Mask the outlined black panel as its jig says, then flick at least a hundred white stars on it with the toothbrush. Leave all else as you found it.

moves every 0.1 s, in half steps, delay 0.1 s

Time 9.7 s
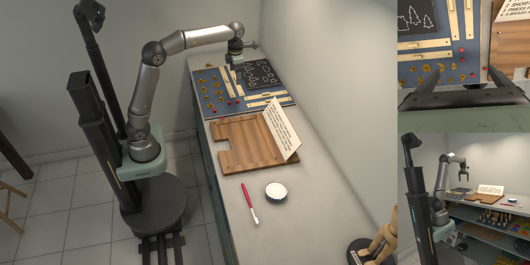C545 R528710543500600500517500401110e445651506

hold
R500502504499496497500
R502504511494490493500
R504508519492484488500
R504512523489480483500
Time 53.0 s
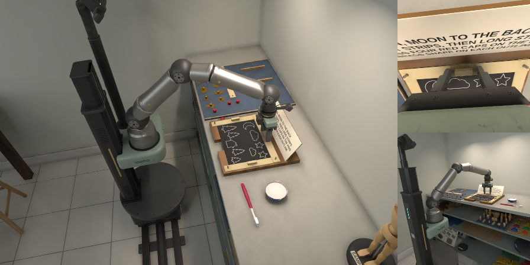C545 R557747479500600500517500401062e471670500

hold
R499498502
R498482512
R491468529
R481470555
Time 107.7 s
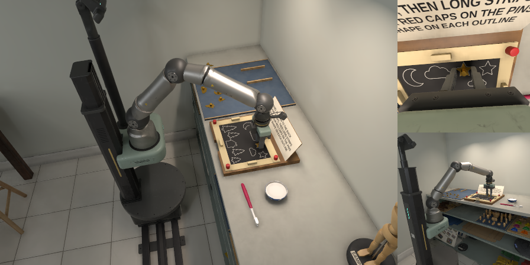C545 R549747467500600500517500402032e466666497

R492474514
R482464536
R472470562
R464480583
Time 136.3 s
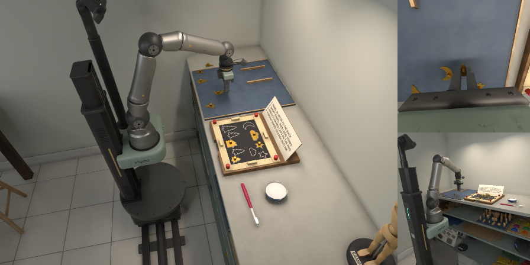C545 R519740551500600500518500402011e439650521

R532500399
R531500401
R532500399
R534500399
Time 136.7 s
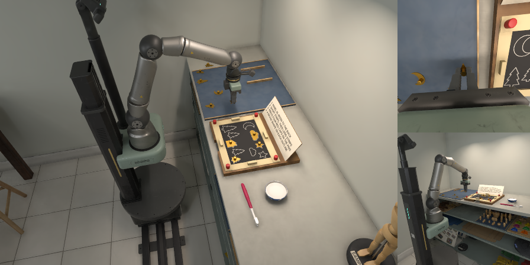C545 R525739531500600500517500402011e441651517

R532500399
R532500399
R532500399e529514464
R531500401
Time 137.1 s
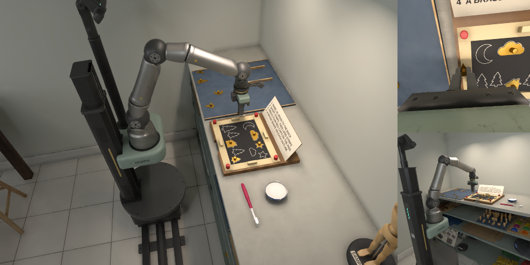C545 R533739508500600500517500402011e447653511

R532500399
R533502401
R531502401
R532500399
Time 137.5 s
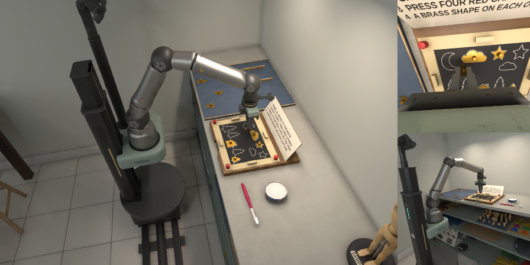C545 R541740483500600500518500402011e457659501

R531500401
R531508403
R530516411
R521524433
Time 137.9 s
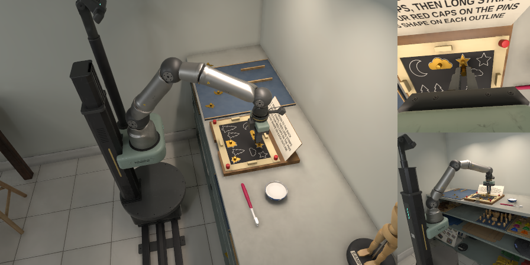C545 R547740463500600500517500402011e463665493

R513530460
R506520483
hold
hold
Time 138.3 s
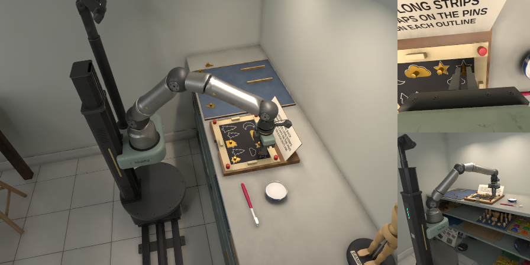C545 R550746453500600500517500402011e468671488

hold
R500510500
R500516500500502500500
R499512502
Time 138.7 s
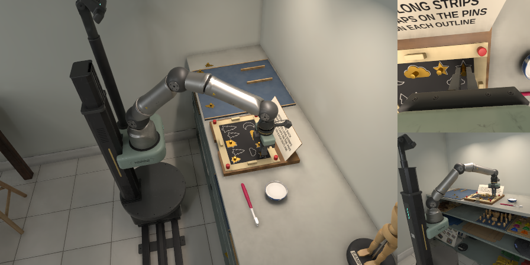C545 R550746453500600500517500402011e468671488

R499504502
hold
hold
R500502500500500500521
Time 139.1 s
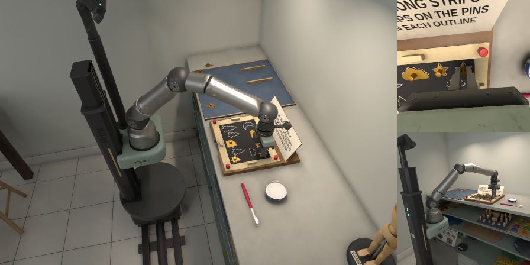C545 R550748453500600500517500401011e469671488

hold
hold
hold
R499488504
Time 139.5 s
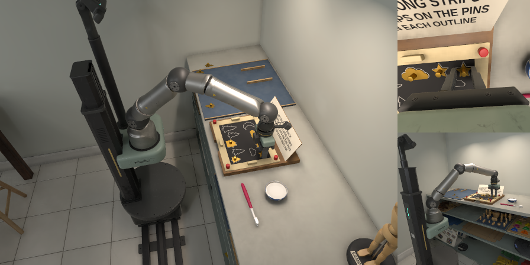C545 R550748453500600500517500401032e469671488

R496466511
R485454533
R470458563
R461472586
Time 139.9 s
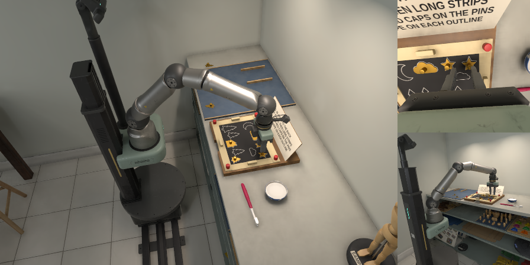C545 R548741458500600500517500401032e466668490

R456488594
R455496596
R455498596
R455500596
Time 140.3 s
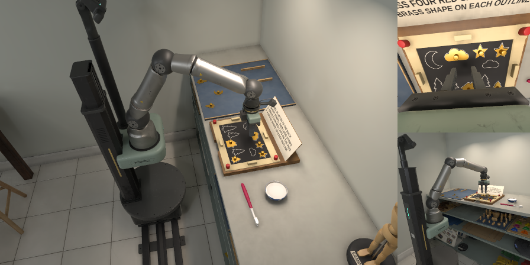C545 R538738479500600499517499401032e454658500

R455500596
R455500596
R455500596
R455498596
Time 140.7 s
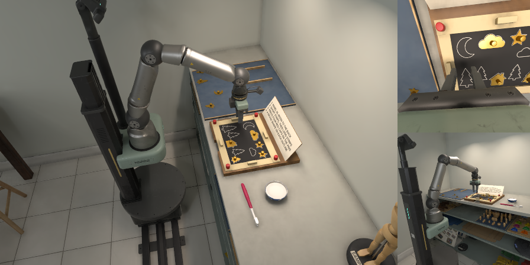C545 R526738504500600499517499401032e441650510

R455498596502498501500
R455500596
R456500594
R457500597
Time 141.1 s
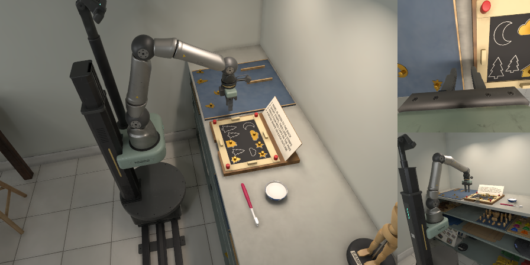C545 R518738523500600500517500402032e434648514

R455500596
R455500596
R455500596
R455500596
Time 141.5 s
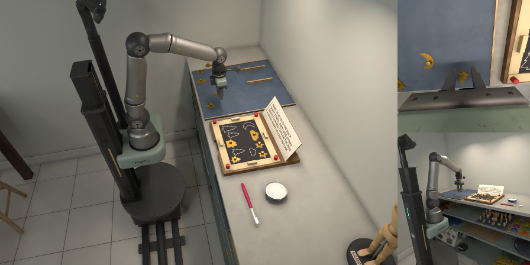C545 R508738545500600500517500402032e428646517

R455498596
R455500596
R455500596
R455500596
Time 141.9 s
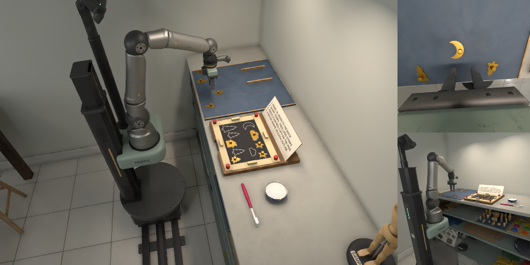C545 R496738569500600500517500402032e426646522

R456500594
R456506594
R458514593
R465524575
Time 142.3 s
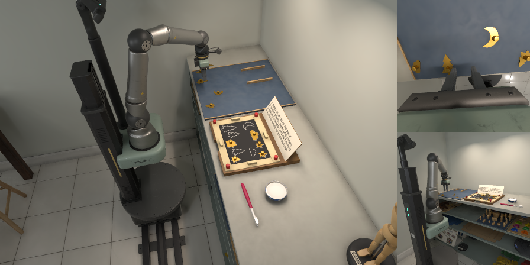C545 R487739588500600500517500402032e428647526

R478534547
R490530522
R497514507
hold
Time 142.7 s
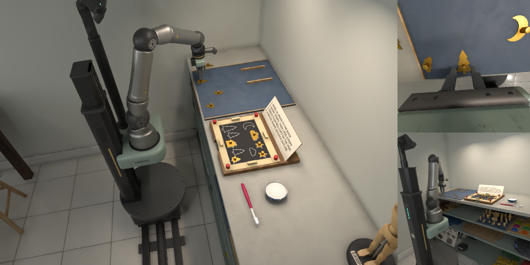C545 R483745597500600500517500402032e432649531

hold
R502512501
R503524499
R501528498
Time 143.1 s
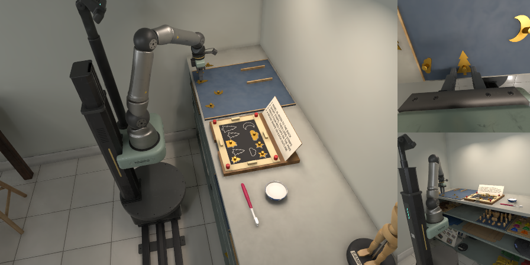C545 R483748597500600500517500402032e434650532

R498524499
R500514500
R500504500
hold
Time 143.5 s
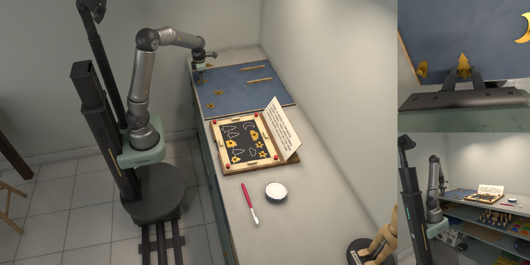C545 R483751597500600500517500402032e435650533

R500500500
R500500500500500500468
hold
hold
hold
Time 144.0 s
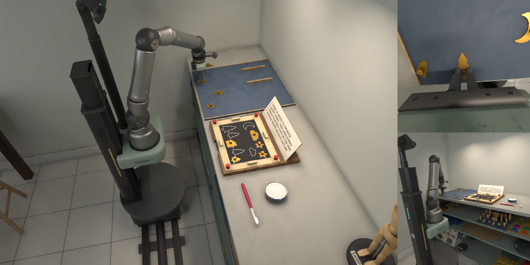C545 R483751597500600500517500402011e435650533

R501496498
R502478494
R506458485
R514450458
R523454429
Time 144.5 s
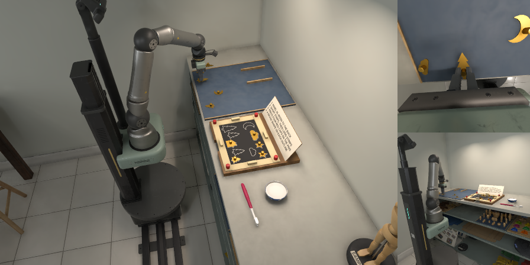C545 R484745594500600500517500402011e431648529

R527472412
R529490406
R531498403
R531498403
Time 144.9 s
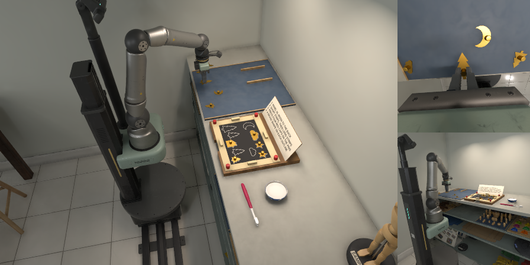C545 R490740577500600501517501402011e425646523

R531500403
R531500401
R531500401
R529500402
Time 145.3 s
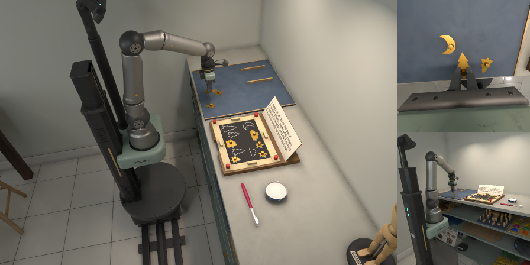C545 R497739555500600501517501402011e421645519

R531500403
R531500403
R531500403
R531500403
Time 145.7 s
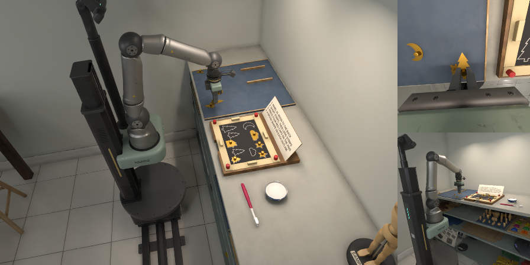C545 R504740530500600501517501402011e423645515

R531500403
R531502403
R530506404
R529514413
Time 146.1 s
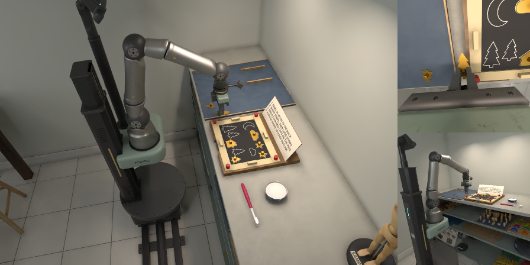C545 R511740508500600501517501402011e429647512

R520524437
R512530462
R505518482
R501506496
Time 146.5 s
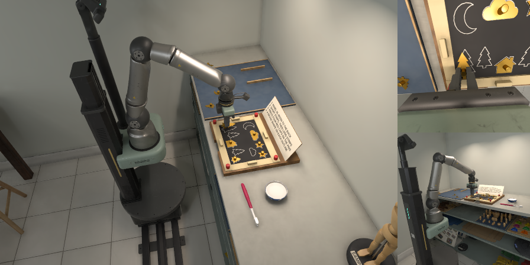C545 R515745495500600500517500402011e434648510

hold
hold
R500508500
R500516500
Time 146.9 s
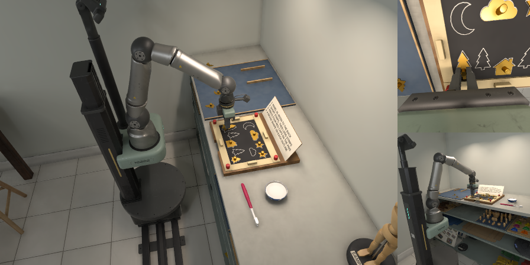C545 R515745495500600500517500402011e434648510

hold
hold
R500500500
hold
R500500500500500500521
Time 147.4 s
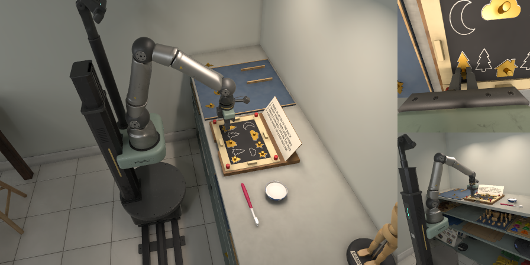C545 R515747495500600500517500402011e435648510

hold
hold
hold
R499498502
R496482509500496500500
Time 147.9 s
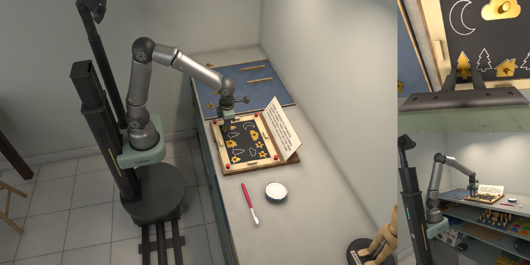C545 R515747495500600500517500402032e435648510

R493468523500492500500
R487466551500484500500
R481474578500476500500
R475486595500474500500
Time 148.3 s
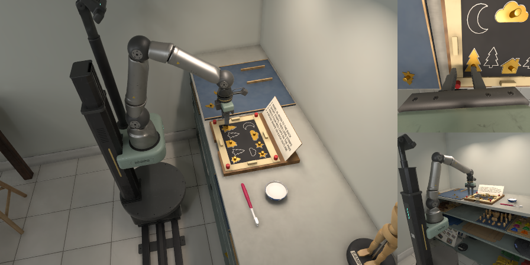C545 R512741506500600500529500404032e429647512

R473496599500474500500
R473498599500474500500
R475500600500474500500
R475500600500474500500
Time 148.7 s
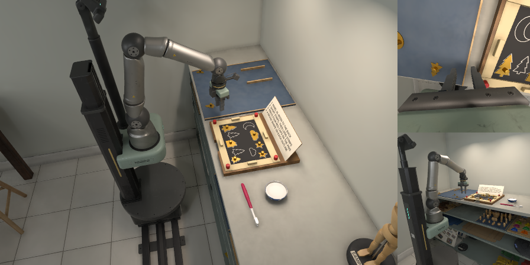C545 R507740526500600500546500411032e425646515

R475500600500472500500
R472500601502472501500
R472500601502474501500
R475500600500474500500
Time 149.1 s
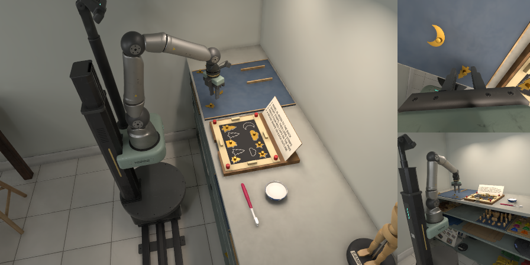C545 R500740551500600500565500424032e423646519

R475500600500474500500
R473500599502474501500
R473500599502472501500
R475500600500472500500
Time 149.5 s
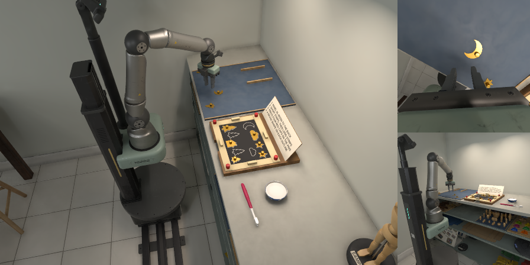C545 R495740571500600500578500437032e426646522

R475500600500474500500
R475500600502474501500
R473500599500474500500
R473502599500476500500e540520536
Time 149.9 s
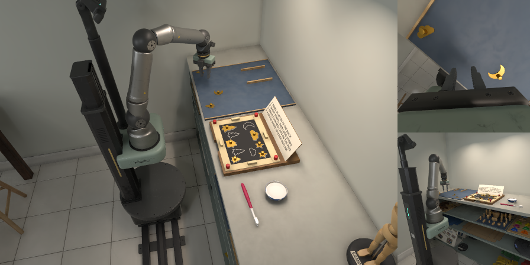C545 R488740596500600499590500457032e434650531

R475504600502476501500
R477508594502476501500
R475516587500474500500
R484522558500478500500
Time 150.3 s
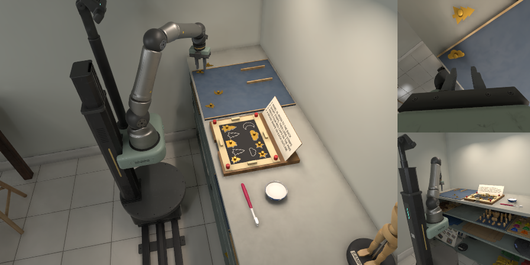C545 R483742617500600499597500475032e443656541

R493522529501484498500
R498512510503492499500
hold
hold
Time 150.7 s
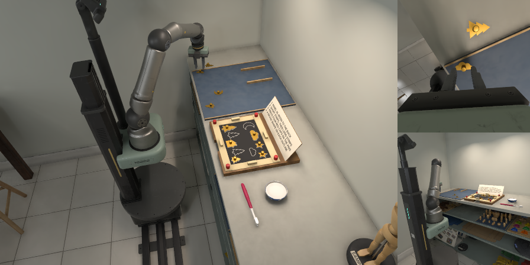C545 R482745621500600500598500483032e445657544

R500500500
R500502500
R500512500
R498524499
R498528499
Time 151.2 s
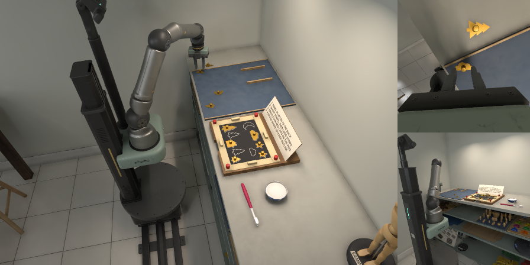C545 R482746621500600500598500482032e445657544

R500524500
R500514500
R500504500
hold
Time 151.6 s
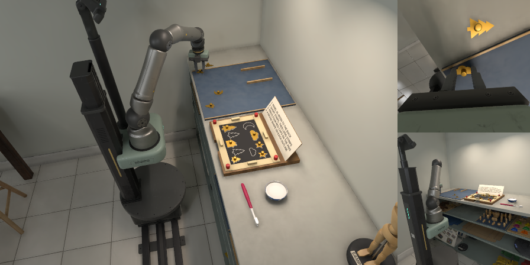C545 R482751621500600500598500483032e446658545

hold
R500500500500500500468
hold
hold
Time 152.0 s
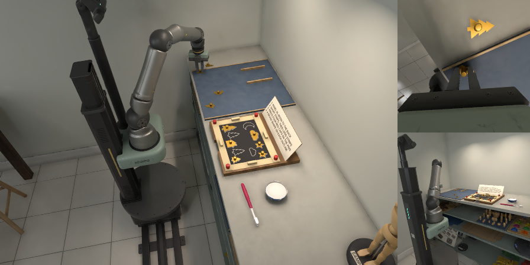C545 R482751621500600500598500483011e446658545

hold
R501488496
R503468493500502500500
R510454474500508500500
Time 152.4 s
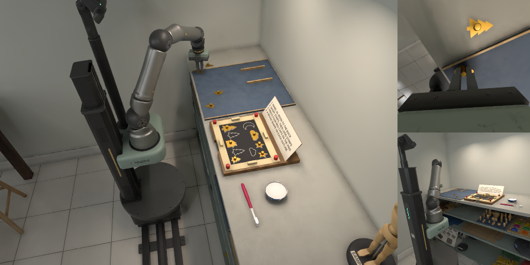C545 R482748620500600500598500482011e445657543

R521452446500518500500
R528460421499522502500
R532480410499520502500
R534494406498520499500
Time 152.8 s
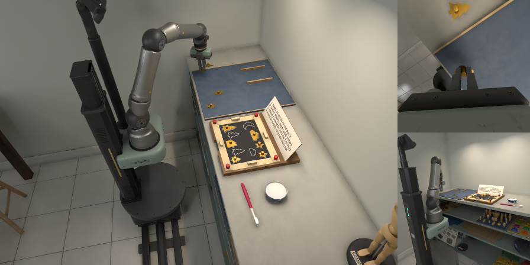C545 R487740607500600500595500470011e440653536

R534498404498520499500
R535500402500520500500
R534500404500520500500
R534498404498520499500
